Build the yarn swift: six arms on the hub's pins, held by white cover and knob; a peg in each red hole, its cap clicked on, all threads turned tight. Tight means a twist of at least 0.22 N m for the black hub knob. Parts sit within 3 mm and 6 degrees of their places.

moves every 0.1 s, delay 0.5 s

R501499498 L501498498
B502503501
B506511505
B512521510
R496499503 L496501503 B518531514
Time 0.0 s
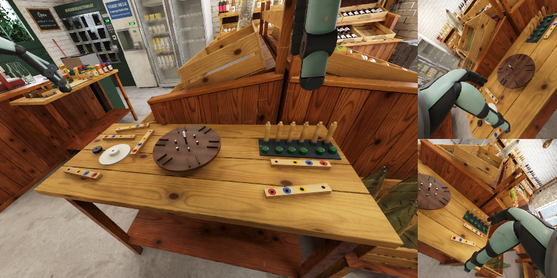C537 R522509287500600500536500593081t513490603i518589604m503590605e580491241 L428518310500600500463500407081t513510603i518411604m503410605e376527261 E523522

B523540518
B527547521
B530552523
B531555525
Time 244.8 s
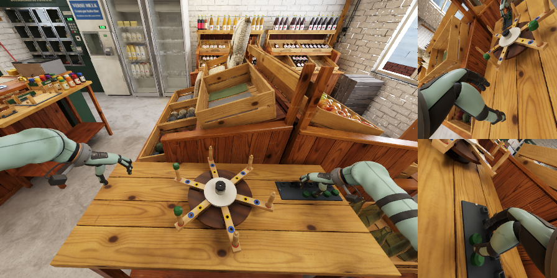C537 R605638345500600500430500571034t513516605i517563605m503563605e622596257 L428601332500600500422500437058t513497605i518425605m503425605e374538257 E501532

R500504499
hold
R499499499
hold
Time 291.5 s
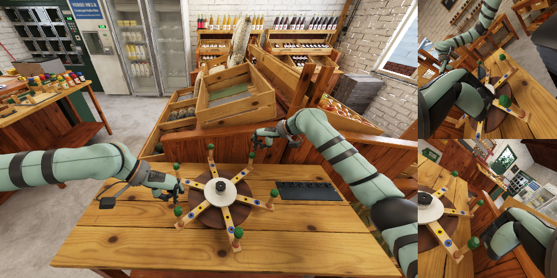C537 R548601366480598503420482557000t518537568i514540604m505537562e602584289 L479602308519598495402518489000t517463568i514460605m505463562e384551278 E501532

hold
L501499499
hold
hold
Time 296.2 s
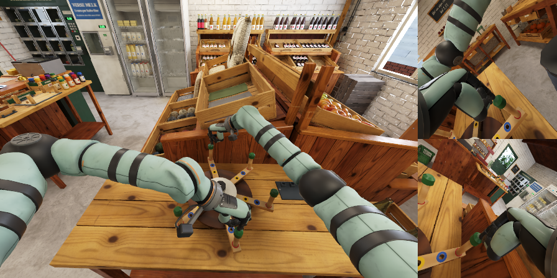C537 R505605381480598504420482557000t518537568i515538604m505537562e567578304 L521605294518598492402519500000t517463568i515460605m505463562e419554304 E501532

R501516503i499503501 L499513504
R501517503i499506502 L499513504i499499500
R501518503
Ri499507502 L499514504
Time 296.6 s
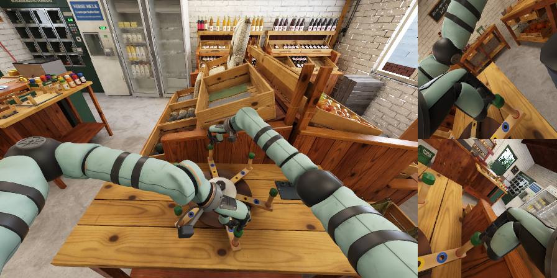C537 R505606383479598504420481557000t518537568i515537603m505537562e566578306 L522606296519598492402519500000t517463568i515461604m505463562e419555306 E501532

Ri499508502 Li499497501
Ri498509503
Ri498508503
Li499496501
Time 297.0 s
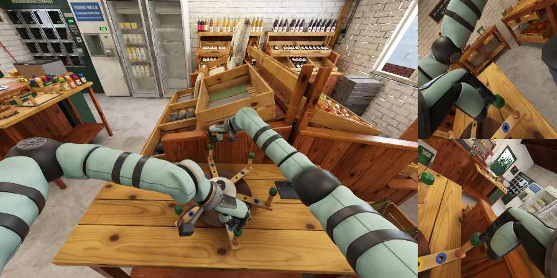C537 R505606384479598505420480557000t518537568i515537603m505537562e565577307 L522606297520598492402520500000t517463568i515461604m505463562e419556307 E501532

R501518503
Ri498509503 Li499498501
R501513503 L499508504i499498501
R501503503i498510503 L499498504i498494502
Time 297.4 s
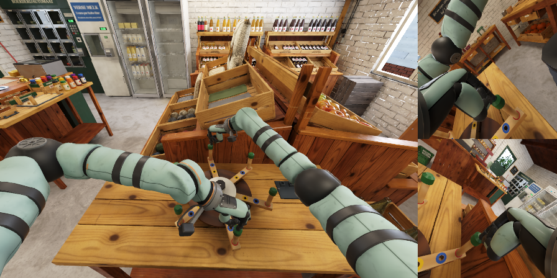C537 R505606384479598505420480557000t518537568i515537604m505537562e565577307 L522606297520598492402520500000t517463568i515461604m505463562e419556307 E501532

R503486502 L497482505i499497500
R506465500 L493463503i499498500
R519455493i500498499 L481457501i500501500
R537463485i501495499 L463466502i500502500
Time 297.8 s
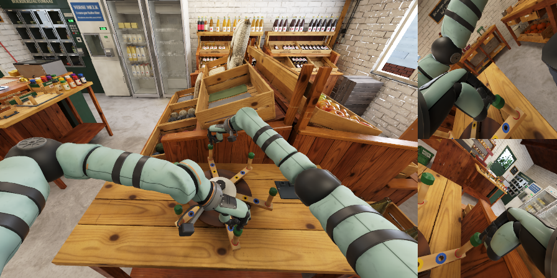C537 R505606383479598504420480557000t518537568i515539604m505537562e565577307 L522606297519598492402519500000t517463568i515461604m505463562e419555307 E501532

R548476484i501494498 L452478506i500499501
R551485487 L449486509i500502500
R545490490 L455491510
R534494493 L467494509
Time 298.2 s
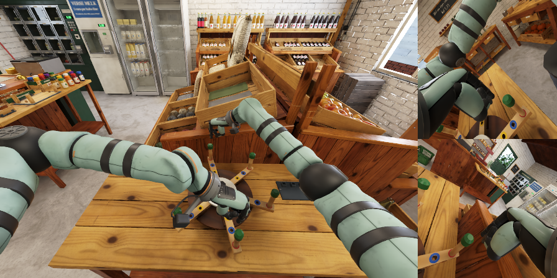C537 R511593380480598504420482557000t518537568i514544606m505537562e570573304 L515591296519598492402519500000t517463568i514457605m505463562e414545301 E501532

R521497495i500499500 L480496505
R510498497 L491498501
R503499498 L498499499
Ri500501500
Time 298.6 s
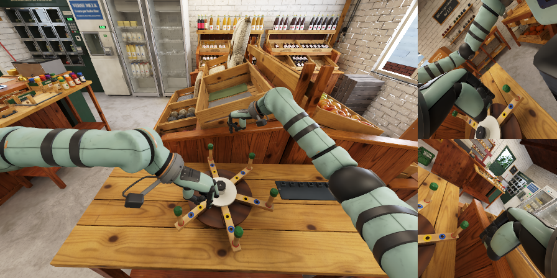C537 R530587377480598504420481557000t518537568i515540604m505537562e587573301 L497586300519598492402519500000t517463568i514458605m505463562e395543290 E501532

Ri500501500
R500499499
hold
Ri500501500 Lt500500507i499493502m500500504
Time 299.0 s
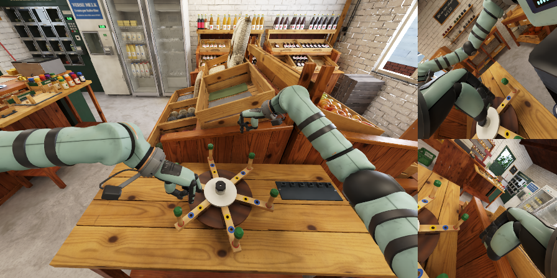C537 R535586375480598504420482557000t518537568i515539604m505537562e590573300 L491585302519598492402519500000t517463568i514459605m505463562e391543286 E501532

Lt499508524i499477503m499498517
Ri500501500 Lt497528536i501466503m498481536
Ri499503501 Lt496543529i502461498m499454538
Lt497540515i502474498m499455526
Ri499504501 Lt498526502i502481496m500467509
Ri500501500 Lt499512498i503490497m500482500
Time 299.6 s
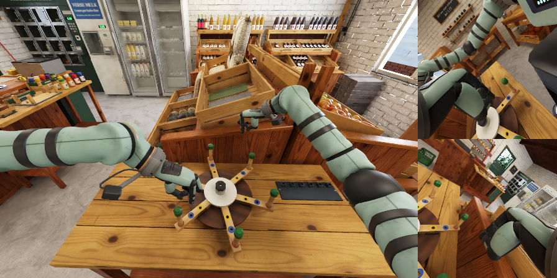C537 R535586375480598504420482557000t518537568i515537604m505537562e590573300 L491585302518598492402518500000t517463575i513452607m505464567e391543286 E501532

Ri500501500
hold
Ri500501500
Ri499504501
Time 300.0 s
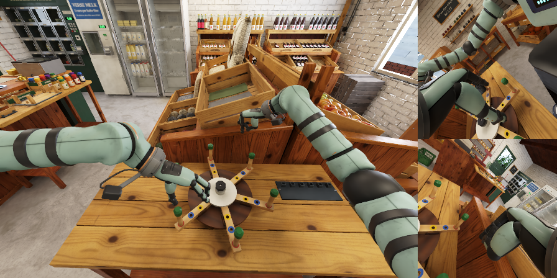C537 R535586375480598504420482557000t518537568i515539604m505537562e590573300 L491585302518598492402518500078t513507604i516415605m503418606e391543286 E501532

Rt500501505i499511503m500500503
Rt498495523i498524505m499502518
Rt496475536i501541503m498519536
Rt495455530i502538500m498546538
Rt497459516i504531496m499546525
Rt499473502m500536508
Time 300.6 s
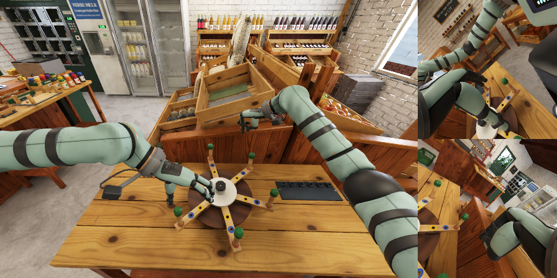C537 R535586375480598504420482557000t518537568i515539604m505537563e590573300 L491585302518598492402518500081t513510603i518410604m503411605e391543286 E501532

Rt500488498m500518501
Rm500508500
hold
hold
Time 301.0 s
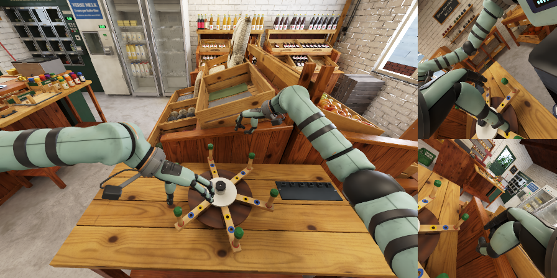C537 R535586375480598504420482557062t513501605i516581607m503572605e590573300 L491585302518598492402518500081t513510603i518410604m503411605e391543286 E501532

hold
hold
hold
hold
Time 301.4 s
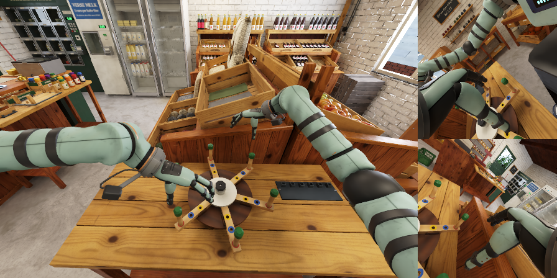C537 R535586375480598504420482557081t513490604i517587605m503589606e590573300 L491585302518598492402518500081t513510603i518410604m503411605e391543286 E501532

hold
hold
hold
hold
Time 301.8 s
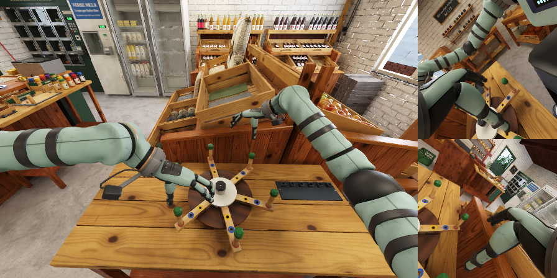C537 R535586375480598504420482557081t513490603i517587605m503589606e590573300 L491585302518598492402518500081t513510603i518410604m503411605e391543286 E501532

hold
hold
hold
hold
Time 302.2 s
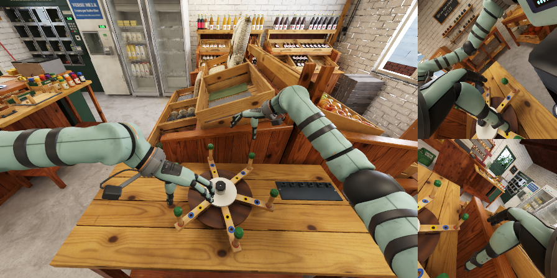C537 R535586375480598504420482557081t513490603i517587605m503589606e590573300 L491585302518598492402518500081t513510603i518410604m503411605e391543286 E501532

done
